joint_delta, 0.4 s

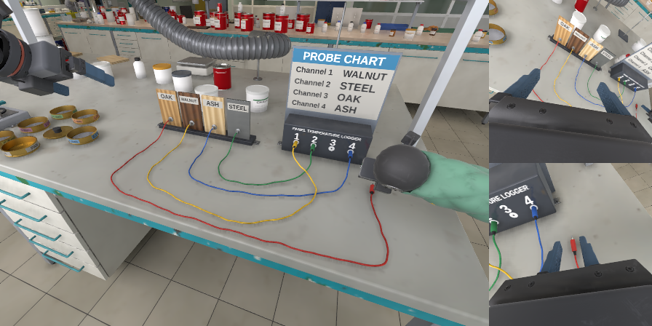R joints 77 49 -81 131 -146 93 86, 720 -165 968, 74 -12 -66, -15 -99 0, 34. L joints -7 71 51 141 74 -90 -128, 511 508 1213, 81 2 -59, 18 -96 22, 110. Torso joints 601. Camera 142 30 1376, 77 25 -59, 31 -95 0

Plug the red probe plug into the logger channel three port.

R490500495491488489498496
